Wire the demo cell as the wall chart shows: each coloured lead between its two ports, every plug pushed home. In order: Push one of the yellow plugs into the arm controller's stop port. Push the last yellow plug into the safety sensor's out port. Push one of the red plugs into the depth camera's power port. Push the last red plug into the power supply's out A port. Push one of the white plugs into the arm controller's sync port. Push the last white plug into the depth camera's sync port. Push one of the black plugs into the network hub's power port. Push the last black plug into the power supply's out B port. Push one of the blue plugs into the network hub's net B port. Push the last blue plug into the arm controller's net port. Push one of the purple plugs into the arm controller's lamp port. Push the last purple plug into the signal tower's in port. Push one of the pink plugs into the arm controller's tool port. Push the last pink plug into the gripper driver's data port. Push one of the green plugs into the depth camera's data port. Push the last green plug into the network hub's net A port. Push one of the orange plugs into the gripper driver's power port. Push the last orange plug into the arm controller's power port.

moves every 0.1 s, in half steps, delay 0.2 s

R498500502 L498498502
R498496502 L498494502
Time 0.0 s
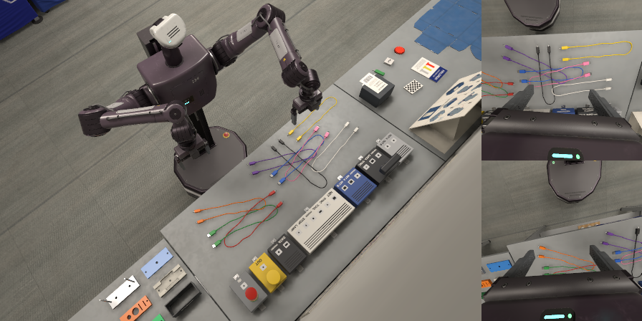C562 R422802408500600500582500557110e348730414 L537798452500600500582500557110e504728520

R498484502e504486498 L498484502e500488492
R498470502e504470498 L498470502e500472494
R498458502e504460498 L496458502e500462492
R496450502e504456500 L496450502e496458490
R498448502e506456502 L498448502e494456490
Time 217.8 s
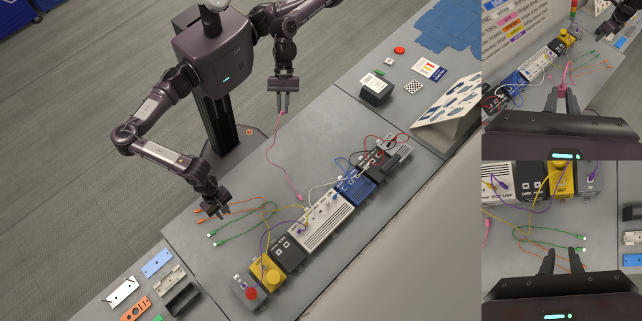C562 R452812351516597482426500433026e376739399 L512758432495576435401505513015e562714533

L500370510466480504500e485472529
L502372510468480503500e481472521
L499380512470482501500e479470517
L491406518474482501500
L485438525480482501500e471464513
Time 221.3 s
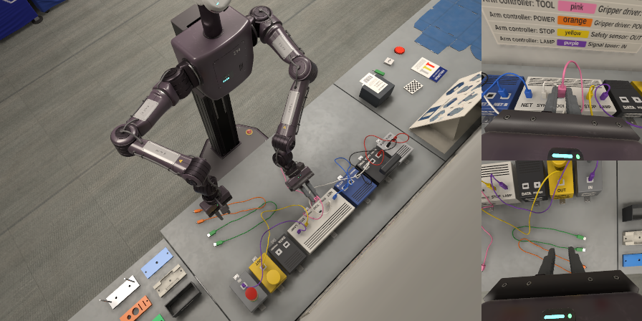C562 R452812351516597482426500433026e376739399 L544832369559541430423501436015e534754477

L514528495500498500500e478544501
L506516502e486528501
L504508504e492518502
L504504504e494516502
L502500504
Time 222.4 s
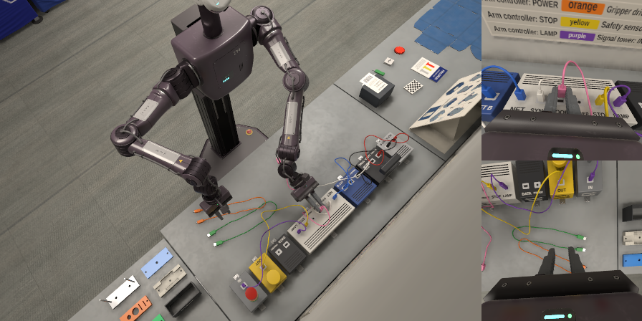C562 R452812351516597482426500433026e376739399 L549842365561540432425501434015e528769477

L500516504
L500516504e482526501
L500516504e482528503
L500518504e480526501
L500522504e480524501
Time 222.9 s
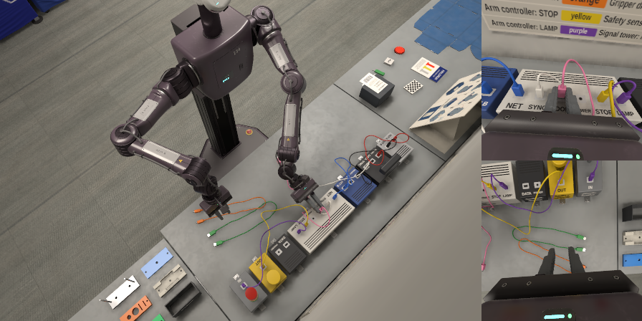C562 R452812351516597482426500433026e376739399 L549845365561541432426500433015e525772477

L500520504e484522501
L500514504502500502500e490516502
L500508504
L500504504
L500502504
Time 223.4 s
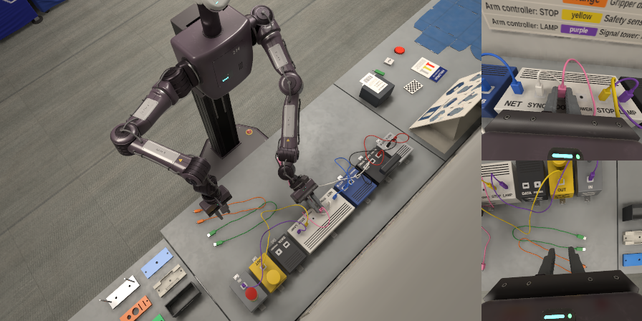C562 R452812352516597482426500433026e377739399 L549847365562539432426500433015e524776478

hold
hold
hold
L500502504500500500515
L500502504500500502514
hold
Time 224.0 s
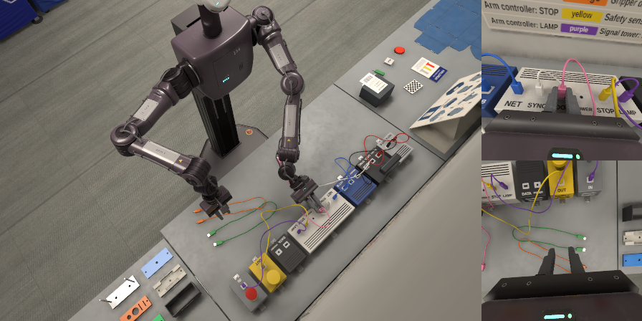C562 R452812351516597482426500433026e376739399 L549847365561540432426500433015e525776478

hold
hold
hold
R502498506 L498496508
R509504518502502502500 L489490518502500500500
R522510535506504504503 L477484529504500502500
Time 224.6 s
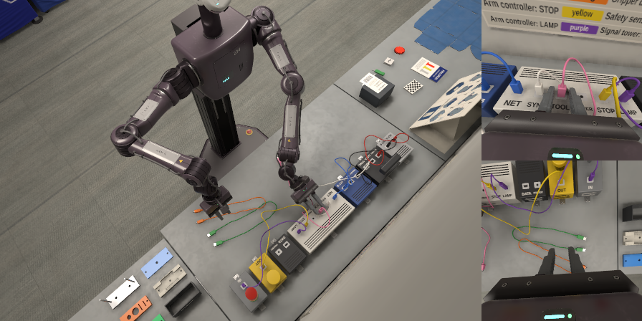C562 R452812351516597482426500433026e376739399 L549848364561541432426499433029e525776478

R541518560512508509500 L460470550506500504500
R556528583515510513500e573476473 L445460570506500506500
R564534595517512513500e587464476 L446452582508500506500
R566536599519514513500e599474478 L458452588510500508500
R565538601519514513500e603488483 L486454593512500511500
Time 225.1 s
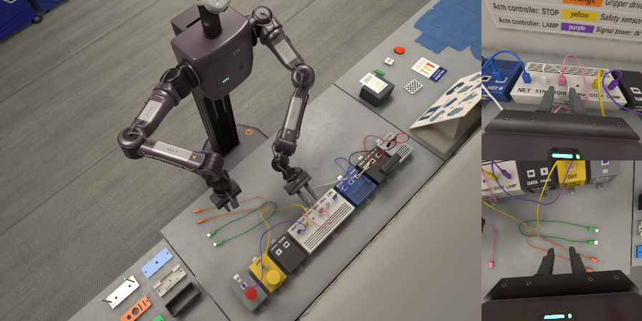C562 R461817363509599489422501437029e386736395 L540842375559545433425500433029e537770483

R567542601519514513500e605492489 L518462597514498511500
R566542599519514513500e604504495 L548466598514498511500
R566542599520512511500e602518501 L565470601515500513500
R566544599522512511500 L573472601515500515500
R566544597522512511500 L573472603517498515500
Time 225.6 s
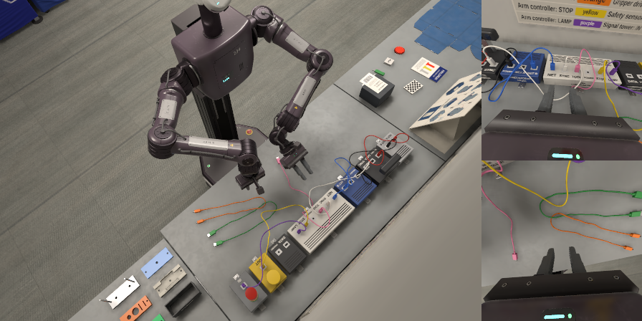C562 R479828390496600507414501448029e413732391 L540830400554558439425500433029e555771503

R566546597520512509500 L573474603517498515500
R564548597518512509500 L573476603517498515500
R560548593518512509500 L573476603517498515500
R556544587518512507500 L573476603517500515500
R543532566514510505500 L573478605519500515500
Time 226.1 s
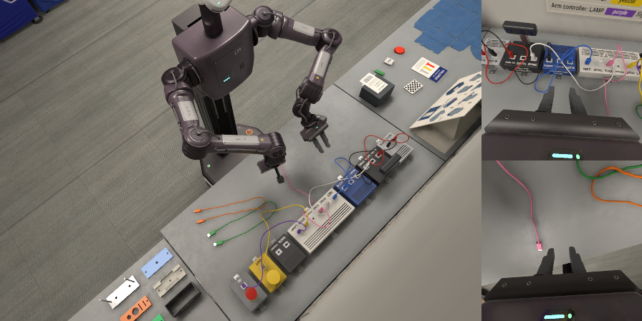C562 R498841417488596527409500459029e438743395 L560823428545573449425500433029e566769531

R526520541508506502500 L571478605519500517500
R509512518504502500500 L571478601519498517500
R500508504 L571480601519498517500
L569480601519500517500e491464558
L569480601517500515500e490464546
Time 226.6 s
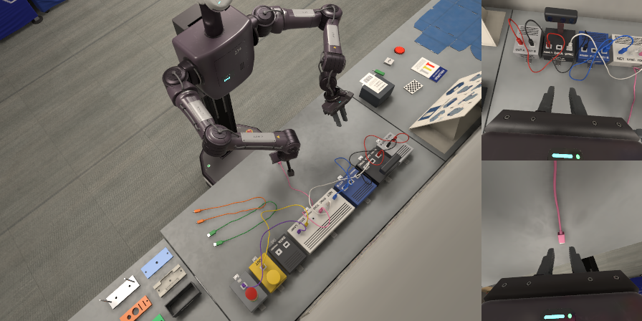C562 R509849432486591538406500466029e451753401 L581817456534586462426500433029e567760555

L568482597517500515500e493468530
L562486591517500515500e495472520
L547486568514500511500e500474508
L528490543508500506500e502482500
L513494521504498502500
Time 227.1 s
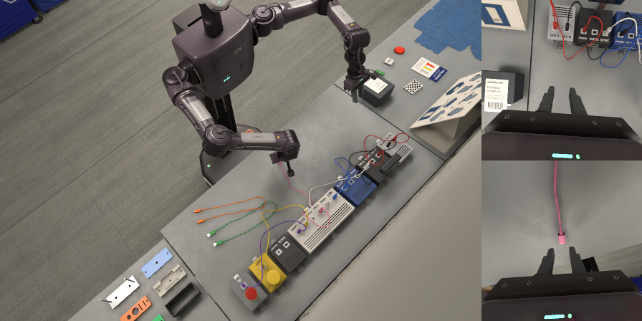C562 R509850432486591538406500465029e451753401 L600813483520595478425500433029e565750568

hold
L496498502502500500500
hold
hold
hold
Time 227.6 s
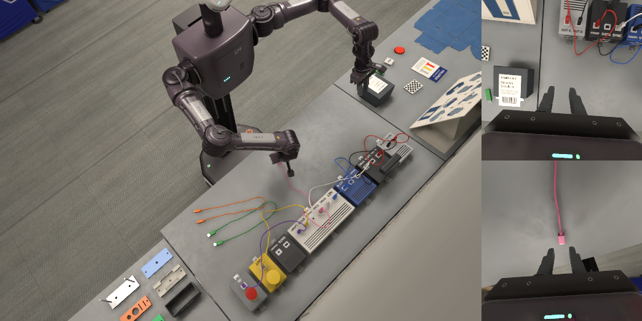C562 R509850432486591538406500465029e451753401 L605812489517597482426500433029e564748569

hold
R496500500 L496498498
R494500498 L494498496
hold
hold
hold
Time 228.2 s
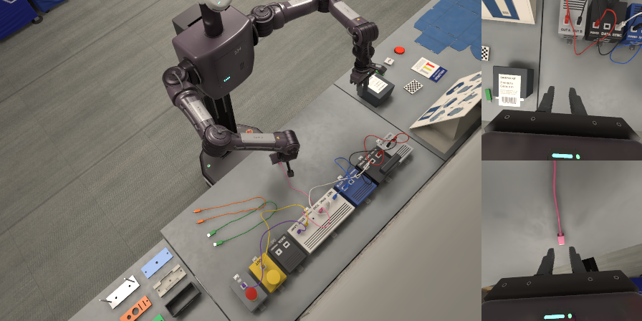C562 R508850432486591538406500465029e451753401 L604812488517597482426500433029e565748568

R496510502
R496522500
R496536500e518514511
R498540500
R498532500
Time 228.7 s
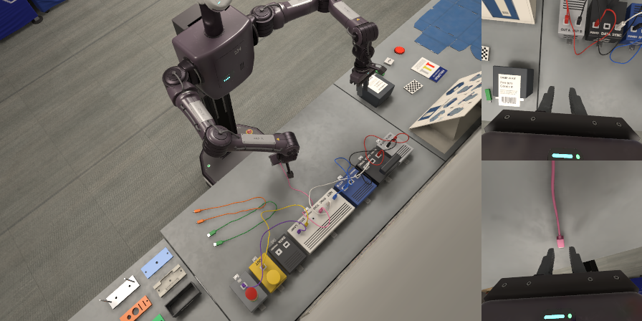C562 R508854432486591538406500465029e451755402 L604812489517597482426500433029e565748568

R498520500500500500471
R496510500
hold
hold
hold
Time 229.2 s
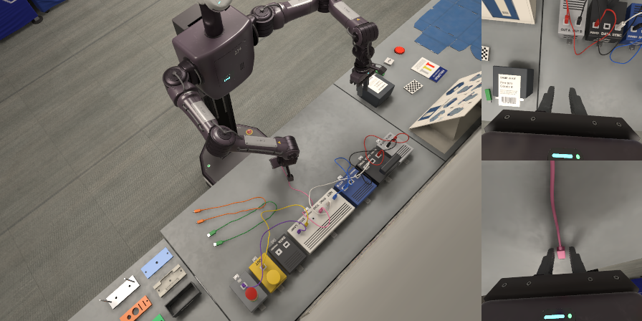C562 R508861432485591538406500465023e453758404 L604812489517597482426500433029e565748568

hold
R498494500
R498478500496500498500
R498460496488498495500
R497446476480494491500
R496440450473492487500
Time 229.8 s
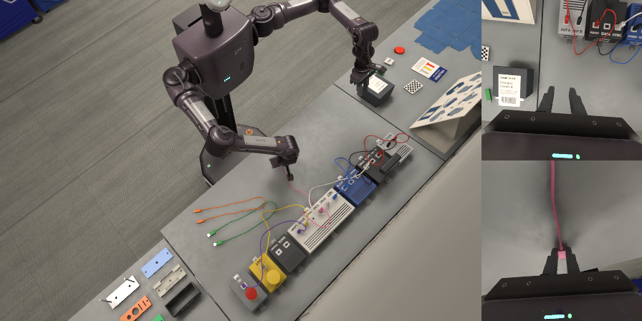C562 R508859432486592537406500465015e452757403 L605812488517597482426500433029e565748568

R496446418465492484500
R497456394461490482500
R497462384461490480500
R497462384459488478500
R495466386459488478500
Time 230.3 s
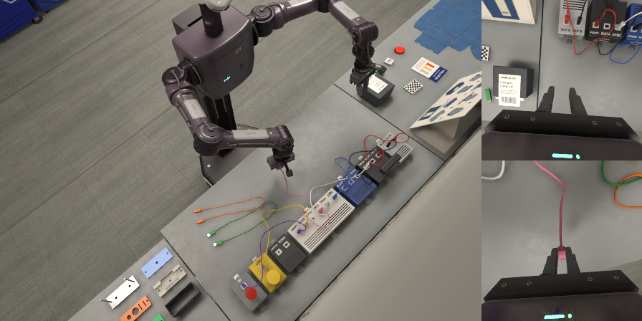C562 R508845414497600509409501458015e444743397 L604812489517597482426500433029e565748568

R495468388459490476500e453470488
R493470386459490476500
R493470386461490476500
R493474386461490474500e435510485
R493478386461490472500e431526485
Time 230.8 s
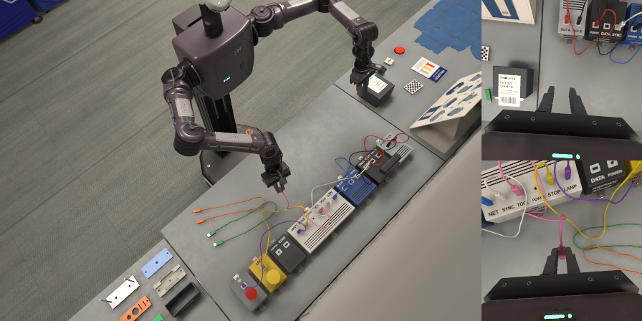C562 R508836382519594471414501449015e429734393 L604812489517597482426500433029e565748568

R491482387461488472500e426534489
R493484390461488472500e428550491
R497490394463490472500e442554497
R500504404465490474500e464560500
R514520423469490475500e496564502
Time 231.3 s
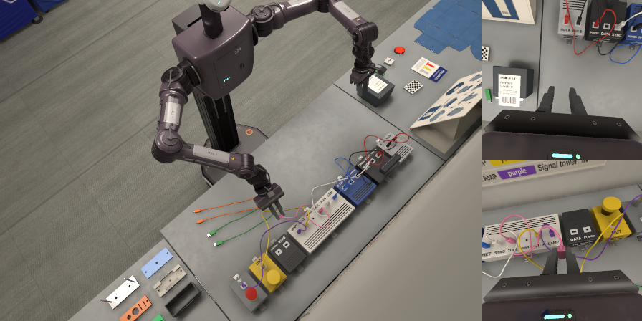C562 R506830351543571444420501439015e409741390 L604812488517597482426500433029e564748569

R523534441473492477500e524566503
R522540467481494483500e536560504
R515540487488496489500e534546506
R508528498
R502518504
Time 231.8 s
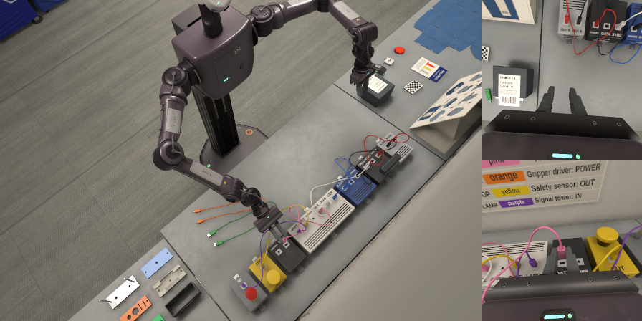C562 R510836331559544432425500434015e408757391 L604812488517597482426500433029e565748569

R498510504
R498506502
hold
hold
hold
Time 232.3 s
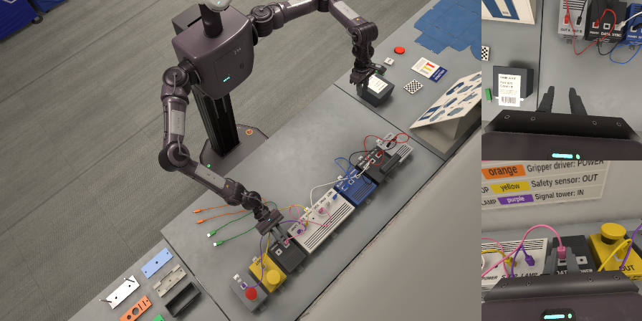C562 R511841330561541432425500433015e412761391 L604812489517597482426500433029e564747569

R498504502498498498500
R500512500
R500518500
R498520502
R498520502
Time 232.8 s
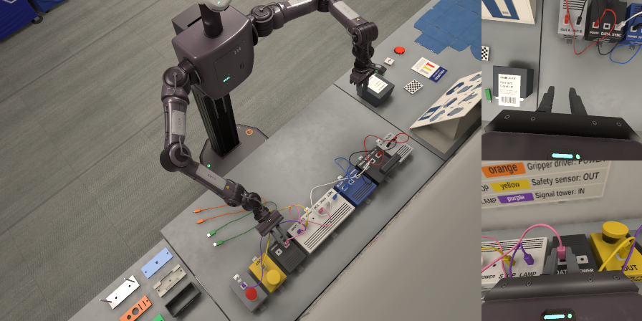C562 R511843330562540432426500433015e412762391 L604812488517597482426500433029e564747569

R498524502500500500500
R498524502e508524506
R498522500e502522506
R498512500
R498506500
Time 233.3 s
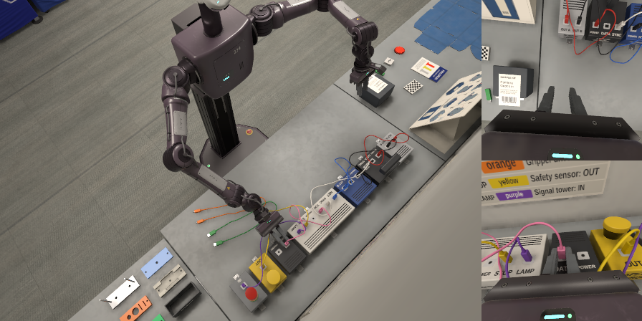C562 R511846330562538431426500433015e414766392 L604812489517597482426500433029e565747568

hold
R498504502
hold
hold
R498504502502500500514
hold
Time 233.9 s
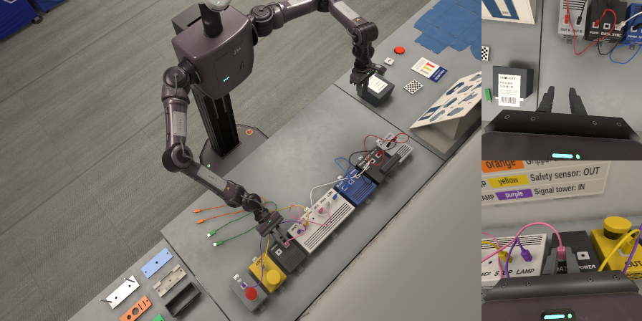C562 R511846330562539432426500433015e413766392 L604812489517597482426500433029e565747568

hold
hold
hold
R498498500
R492494508500498502500
R481486519502496504500
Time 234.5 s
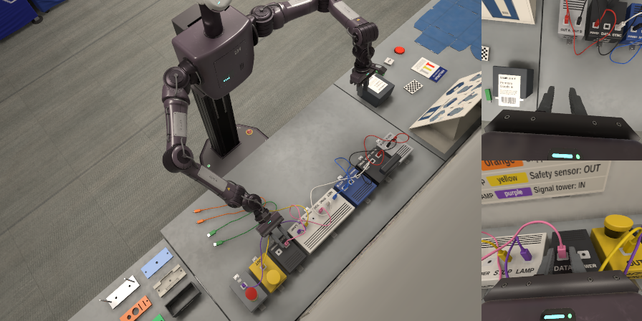C562 R511847330562540432426501433029e413766392 L604812488517597482426500433029e565747568

R464476534506494506500
R445464556510490508500
R431458567511486513500
R427458569513484517500
R430468553515482521500
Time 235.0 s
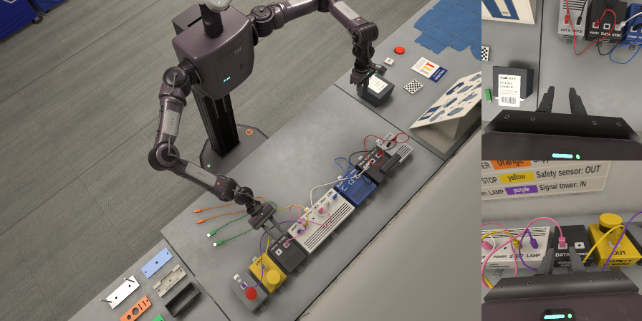C562 R502841340563547438430500428029e402760392 L604812488517597482426500433029e564747569

R435480531517478527500
R440494509517474531500
R442504493518472535500
R443508485518472537500
R445508483516472539500 L498498502
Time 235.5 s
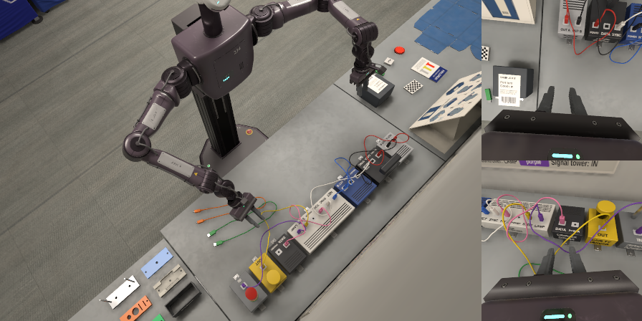C562 R484836349559569459447496416029e380749397 L604812488517597482426500433029e565747568

R445510485514472539500
R445510485512472539500
R447512486510472541500
R447512486508472540500
R449512484506474540500e567490483
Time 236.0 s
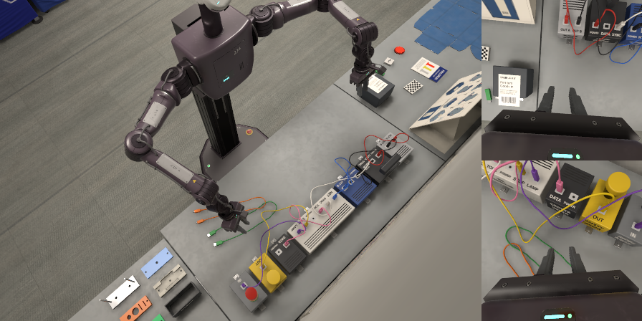C562 R469839345538591484473494404029e384744395 L604811488517597482426500433029e565747568

R449514486504474542500e575500483
R449514486502472542500e575508485 Le504502496
R451518488502472542500e577512489
R451520488500474542500
R453516486498474540500
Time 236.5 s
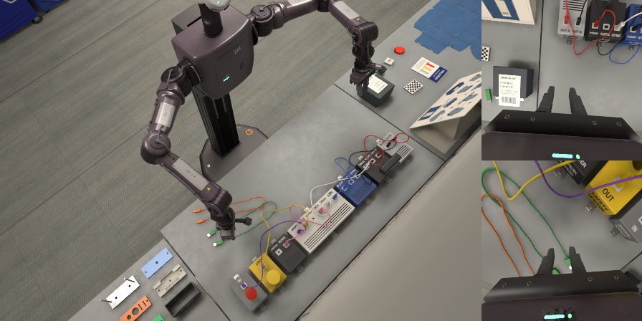C562 R455843341503600494502494400029e401742391 L604812488517597482426500433029e564747569

R453516488498472540500
R452516490496474538500
R462512490497478532500
R474508495497486522500
R484506497497492512500
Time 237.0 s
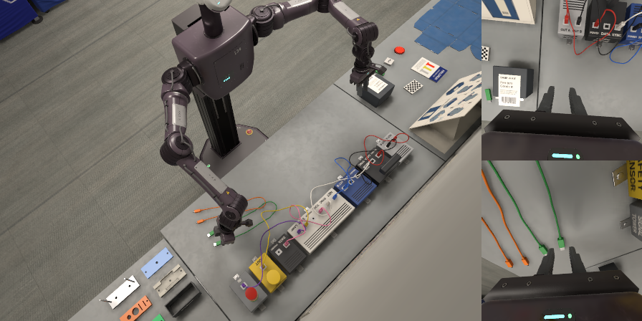C562 R443848337468594489528498404029e418744390 L604812488517597482426500433029e564748569

R492506500
R496504502
hold
hold
hold
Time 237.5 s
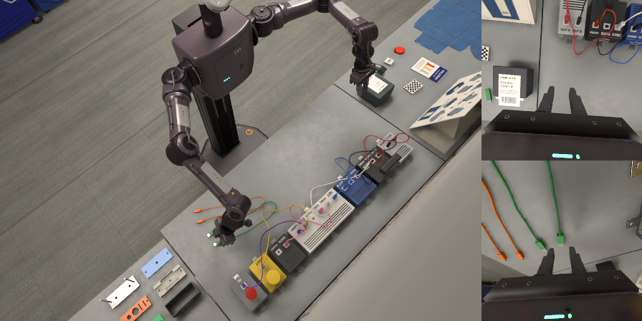C562 R440850336462591486533500406029e423746391 L604812489517597482426500433029e564748569

hold
R500500504
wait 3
R496504502
R496512502
R498524502
R498534502502502500500
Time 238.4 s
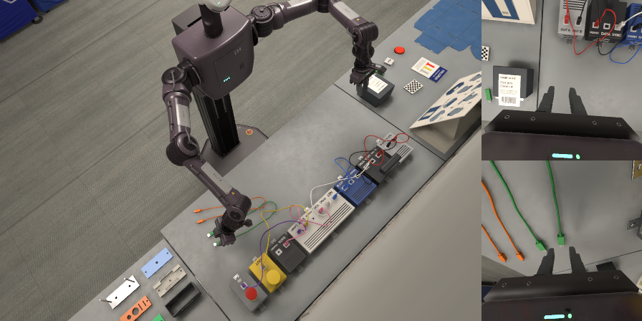C562 R440851336462591486533500406029e423747391 L604812489517597482426500433029e564748569

R498534502e520542507
R498528502
R496520504
R496512502
hold
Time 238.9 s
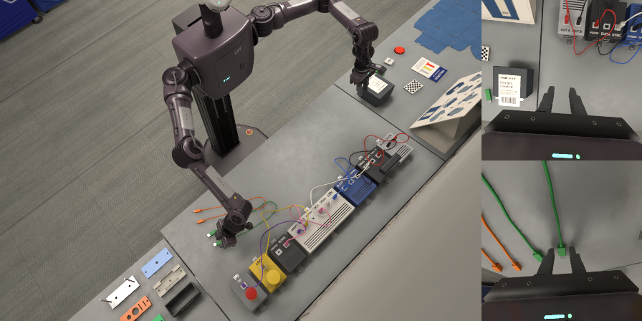C562 R440859336461591488532501405029e426754392 L604812488517597482426500433029e564748569

R498500502
R498498502500500500471
hold
hold
hold
hold
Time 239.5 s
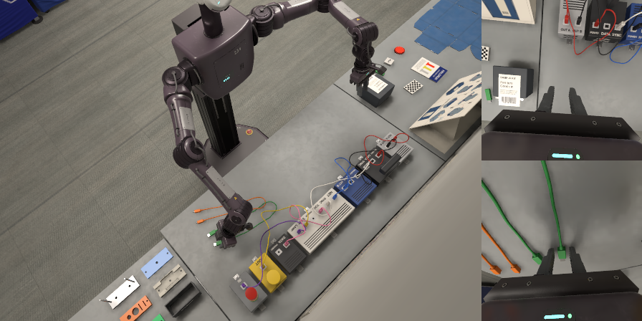C562 R440860336461591488533501405026e427755392 L604812489517597482426500433029e564748569

hold
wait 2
R498478502500500496500
R500454506503500488500
R511428519507498478500
R527412533511498472500
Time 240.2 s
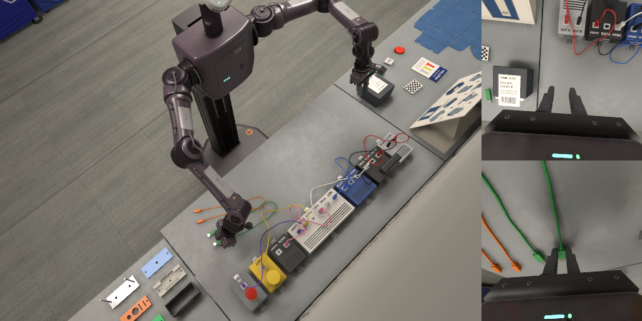C562 R440857336464592488533500405015e425754391 L604812488517597482426500433029e564748569

R546402548513498469500
R559402561514498467500
R565402567516498465500
R563402567516498465500
R561402565516496465500
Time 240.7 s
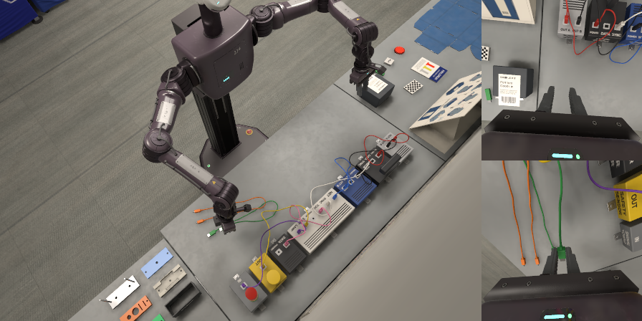C562 R452833348491600496535500406015e403738391 L604811489517597482426500433029e564748569

R559402563516496465500e459476514
R553400558516498467500e467472515
R550396552515498469500e471480513
R544392548513498469500e477488511
R538392542513498471500e477482513
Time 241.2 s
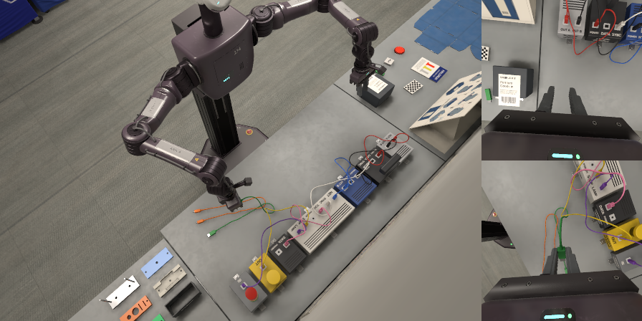C562 R468805364523597510537500407015e389732395 L604811488517597482426500433029e565748568

R530388535513496471500e481478513
R525386531511496472500
R519384527511498474500e489478512
R515382521511498476500e495470512
R511378515511498476500e499464514
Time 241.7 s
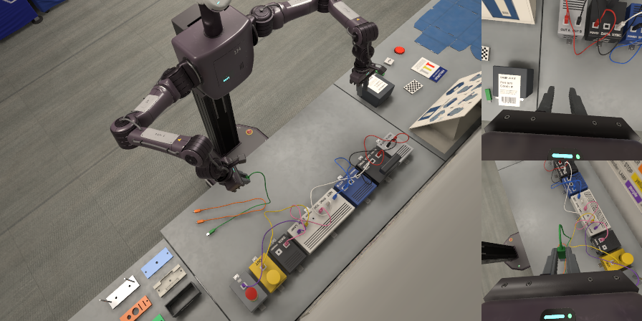C562 R477775374548585521540500408015e381728399 L604811488517597482426500433029e565748568

R506376510511498478500e503458514
R500372504509498480500e507456514
R496372502509498480500e513450517
R494372502509498480500e519446519
R494370500509498480500e525444521
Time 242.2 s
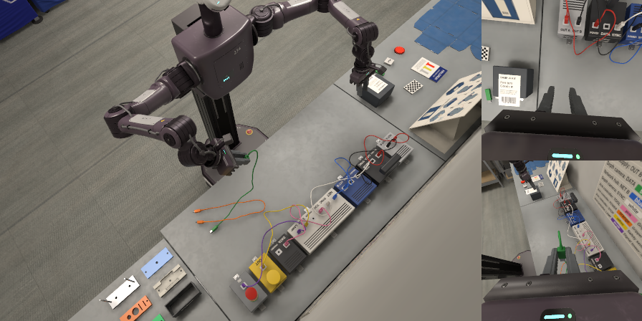C562 R479740377564571529541500409015e379718403 L604811488517597482426500433029e565748568

R494372500509498482500e531438527
R496372500509498482500e535436532
R496370500509498480500e537440534
R494372500509498480500e543448530
R492378500507498482500e547458522
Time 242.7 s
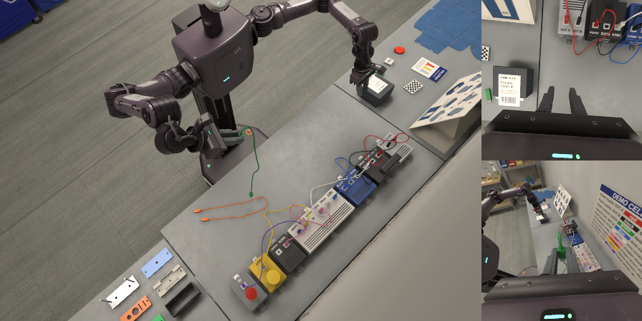C562 R478705376575556536543501410015e385702411 L604811488517597482426500433029e565748568

R494388500507498482500
R496418500507500486500
R496450500504500492500e514500495
R496478500
R496494500502500496500
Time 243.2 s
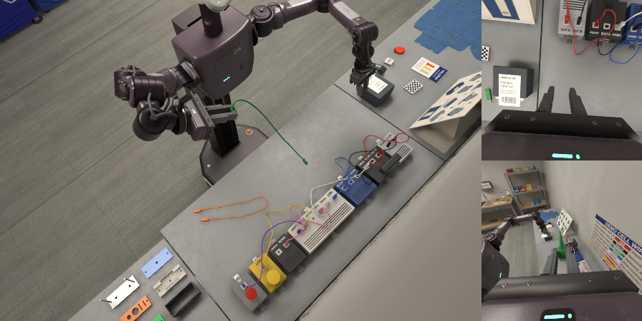C562 R477676376581543540544500410015e395691418 L604812489517597482426500433029e565748568

hold
R498500500
hold
hold
hold
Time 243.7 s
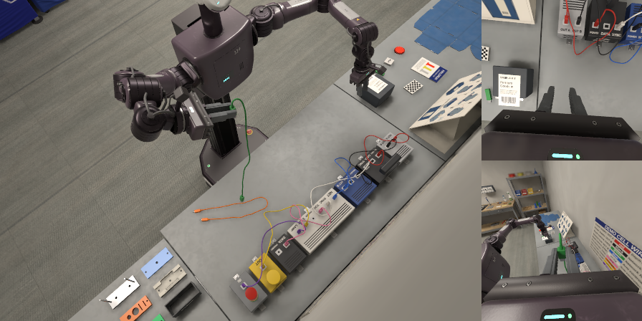C562 R477674375582541541545500410015e395692417 L604811488517597482426500433029e565748568

hold
hold
hold
hold
hold
